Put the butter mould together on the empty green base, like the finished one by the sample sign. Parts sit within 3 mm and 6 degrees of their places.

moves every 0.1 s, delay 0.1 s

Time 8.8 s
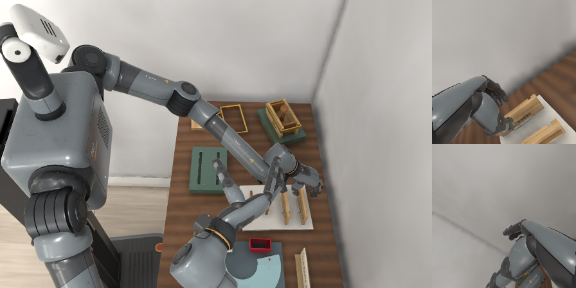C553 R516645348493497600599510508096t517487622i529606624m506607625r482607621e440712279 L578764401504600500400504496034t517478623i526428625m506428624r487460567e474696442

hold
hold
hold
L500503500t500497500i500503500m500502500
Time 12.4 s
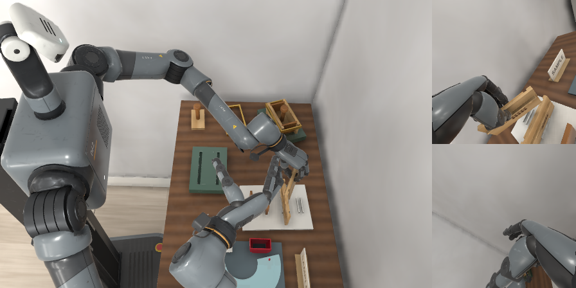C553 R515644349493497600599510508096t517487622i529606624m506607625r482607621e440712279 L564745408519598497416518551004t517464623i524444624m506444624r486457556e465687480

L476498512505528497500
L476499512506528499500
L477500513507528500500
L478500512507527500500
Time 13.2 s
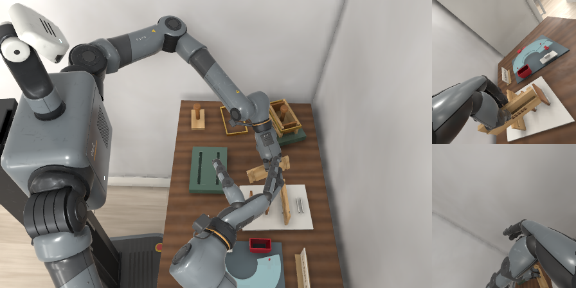C553 R515644349493497600599510508096t517487622i529606624m506607625r482607621e440712279 L543745418523597499483505598004t517464623i524444624m506444624r486457556e462670490

L476502511508528501500e499499501
L477503510508528501500e500497500
L477503511507528501500e503497498
L477503511507528502500e502499498
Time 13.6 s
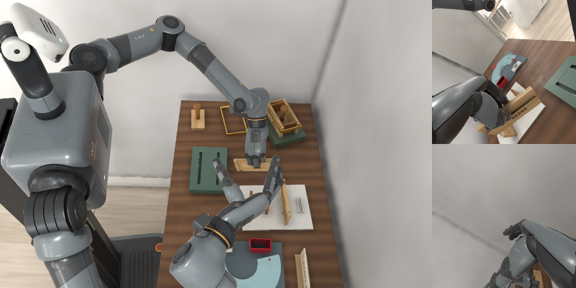C553 R515644349493497600599510508096t517487622i529606624m506607625r482607621e440712279 L533746423523597501525493597004t517464623i524444624m506444624r486457556e461669491

L477504511508528503500e505500495
L477506511507528503500e505499495
L477506511506528503500
L476506511506528503500
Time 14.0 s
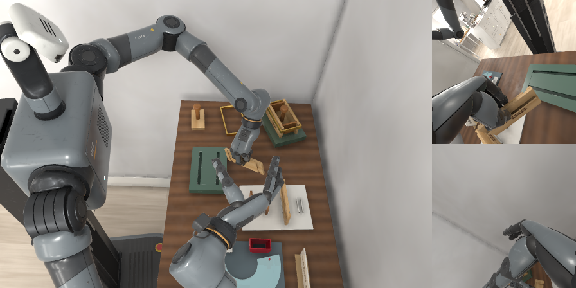C553 R515644349493497600599510508096t517487622i529606624m506607625r482607621e440712279 L522748428521598503562485577004t517464623i524444624m506444624r486457556e462669489

L476507511506528502500
L476508512505528502500
L476510512504528502500e501500499
L477512512503528502500e500499500
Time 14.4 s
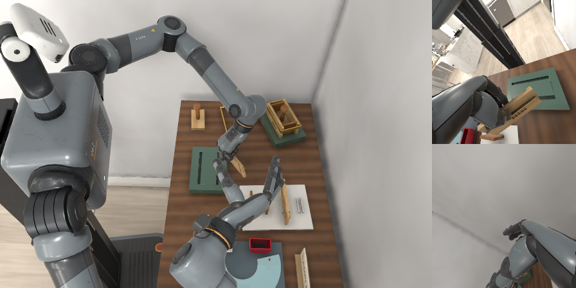C553 R515644349493497600599510508096t517487622i529606624m506607625r482607621e440712279 L512751433519598502589482543004t517464623i524444624m506444624r486457556e462669489

L477515512502527501500e499501501
L479517511501525501500
L484518507501518501500
L490519504500511500500
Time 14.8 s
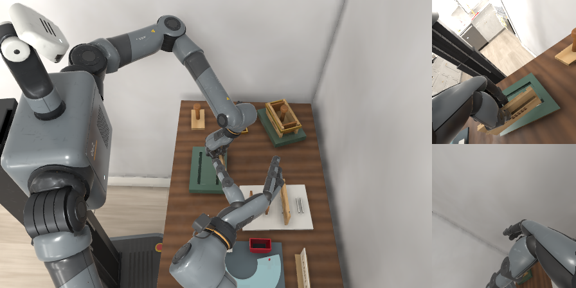C553 R515644349493497600599510508096t517487622i529606624m506607625r482607621e440712279 L502758438517598498598483505004t517464623i524444624m506444624r486457556e461670490

L495514502500505500500
L499507501
L500502500500500500500
L500500500
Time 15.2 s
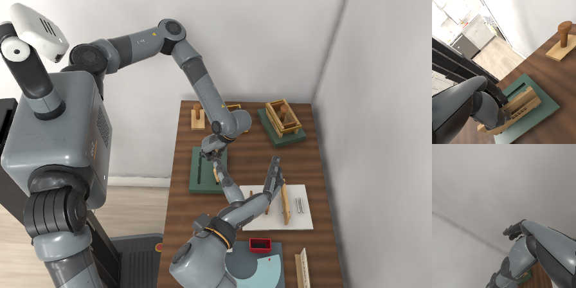C553 R515644349493497600599510508096t517487622i529606624m506607625r482607621e440712279 L501764438517599496599483498004t517464623i524444625m506444624r486457556e461673490

hold
hold
L500501499
L500502497501501500500
L500504497
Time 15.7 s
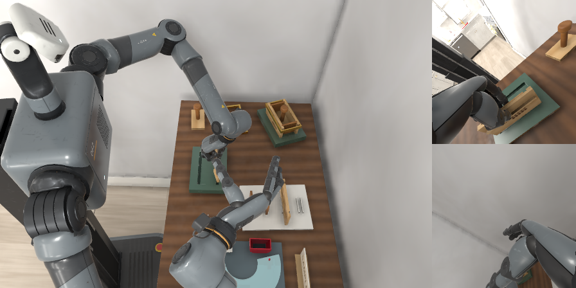C553 R515644349493497600599510508096t517487622i529606624m506607625r482607621e440712279 L501764438517598496599483498004t517464623i524444624m506444624r486457556e462673489

L500504498
L499504500
L499503501
L498502500500500501500
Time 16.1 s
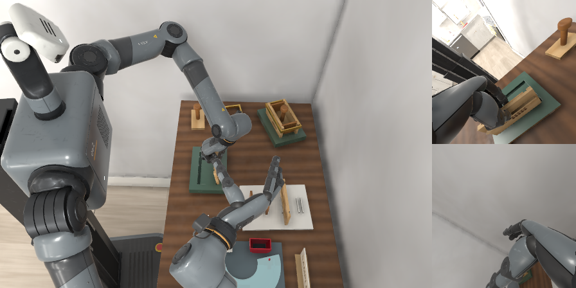C553 R515644349493497600599510508096t517487622i529606624m506607625r482607621e440712279 L501766438517599497599483497004t517464623i524444624m506444624r486457556e462674488

L497501500
L499501501500500503500
L503501502500500506500
L506500502500500508500
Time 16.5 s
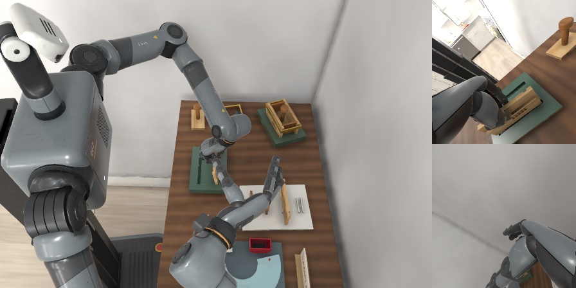C553 R515644349493497600599510508096t517487622i529606624m506607625r482607621e440712279 L500767438513599497599487497004t517464623i524444624m506444624r486457556e463675487

L507500502501501508500
L507501502501501507500
L506501502500500506500
L503502500501500504500
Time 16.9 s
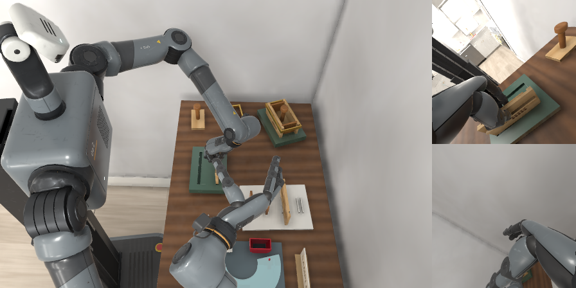C553 R515644349493497600599510508096t517487622i529606624m506607625r482607621e440712279 L503767439501600497600498496004t517464623i524444625m506444624r486457556e467678482

L500504499503500501500
L500504498504500499500
L500504497503500499500
L500504498502500500500
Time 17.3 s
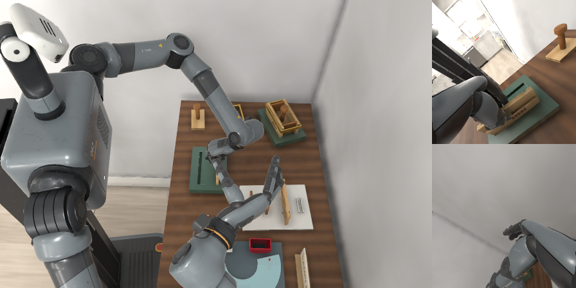C553 R515644349493497600599510508096t517487622i529606624m506607625r482607621e440712279 L503768438500600501600501496004t517464623i524444625m506444624r486457556e468679479

L500503499502500500500
hold
L500501500
hold
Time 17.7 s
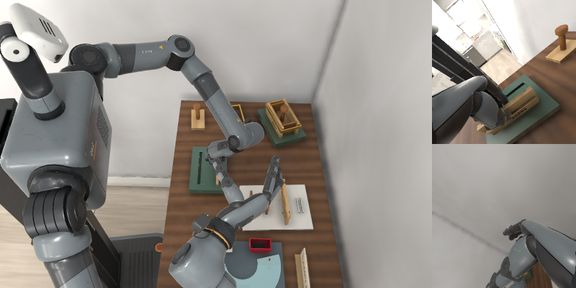C553 R515644349493497600599510508096t517487622i529606624m506607625r482607621e440712279 L503769438499600503600501496004t517464623i524443625m506444624r486457556e469679478

Lt503481493i499512496m500510496
Lt500497499i500502499m500502499
L500500500t500501500i500499500m500499500
L500500500t500501500i500499500m500499500
L500496500t500501500i500498500m500498500
L500488500t500502500i500498500m500498500e501490503
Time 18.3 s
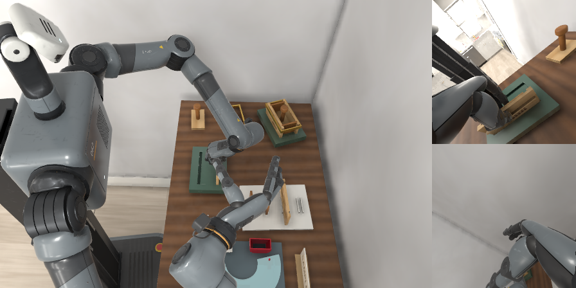C553 R515644349493497600599510508096t517487622i529606624m506607625r482607621e440712279 L503768438500600503600501496009t517467623i525441625m506442625r486457556e469679479

L500481499499499499500t500507500i501492500m500492500r500501503
L502478498499495495500t500512500i501487500m500487500r500502506
L505481496499490491500t500510500r500502507
L509488494497483488500r500502506
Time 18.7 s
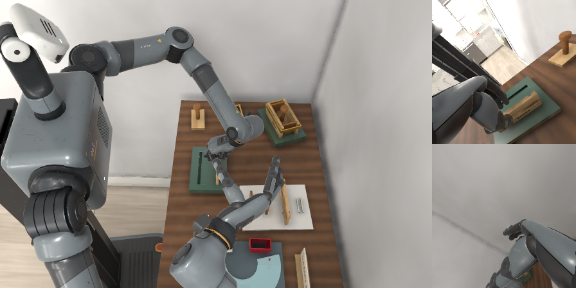C553 R515644348493497600599510508096t517487622i529606624m506607625r482607621e440712279 L504760436507600502600493504030t517476623i526430625m506431625r487459561e467673484

L513493491495477487500r500501505
L515497490493474487500
L516499490492474488500e486497515
L516499489490474490500e487498513
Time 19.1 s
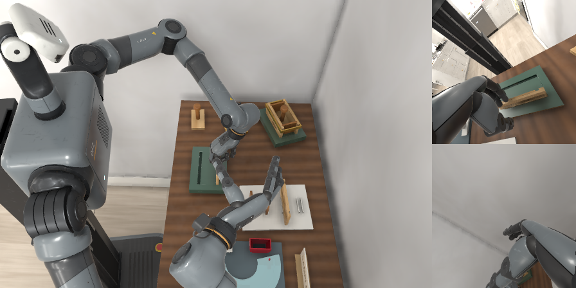C553 R515644349493497600599510508096t517487622i529606624m506607625r482607621e440712279 L511758432526597500588476541034t517478623i526428625m506428625r487460566e461671491

L516499489489473491500
L516500490488473492500
L517501489488474494500
L519501489487474497500
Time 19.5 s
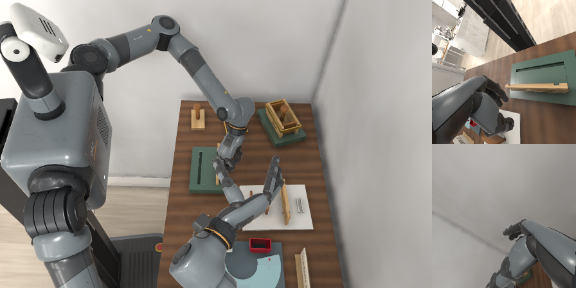C553 R515644349493497600599510508096t517487622i529606624m506607625r482607621e440712279 L519758427538593497561478576034t517478623i526428625m506428625r487460566e455673495

L519501489487473499500
L519501489487472500500e496506502
L518501488487473501500e497505501
L519501489487473501500e498506500
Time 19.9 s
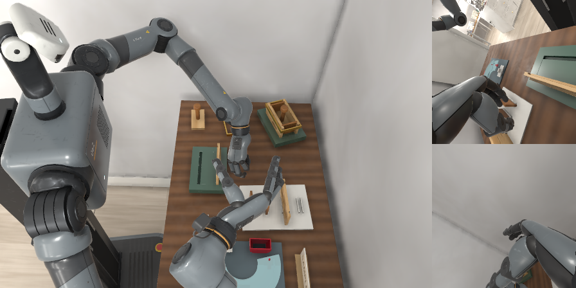C553 R515644349493497600599510508096t517487622i529606624m506607625r482607621e440712279 L528758422539592495525495597034t517478623i526428625m506428625r487460566e454676496

L519502489487474500500e499507499
L518502489487473500500
L518502488487473501500
L518502485487474503500
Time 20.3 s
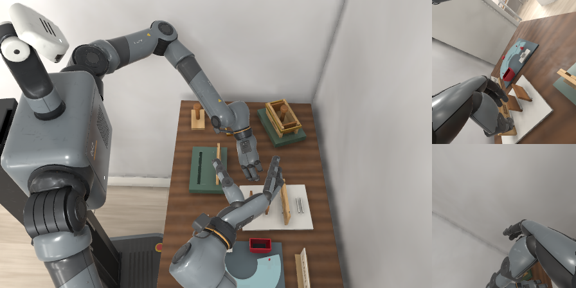C553 R515644349493497600599510508096t517487622i529606624m506607625r482607621e440712279 L536758417540591494484514598034t517478623i526428625m506428625r487460566e453680495

L518502485488474505500
L519502487489473507500
L520502489490473508500
L521502490492473509500
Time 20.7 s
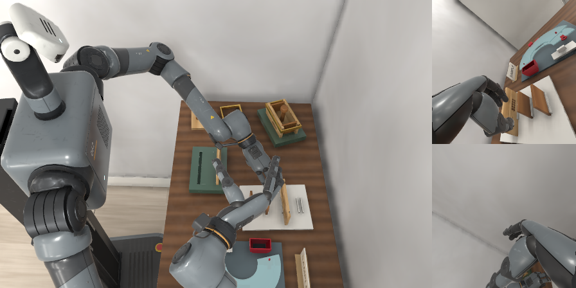C553 R515644349493497600599510508096t517487622i529606624m506607625r482607621e440712279 L544759411533594492446526580034t517478623i526428625m506428625r487460566e448701488

L521503490493472509500
L520504488495472509500
L520504488496472510500
L520504488497471510500
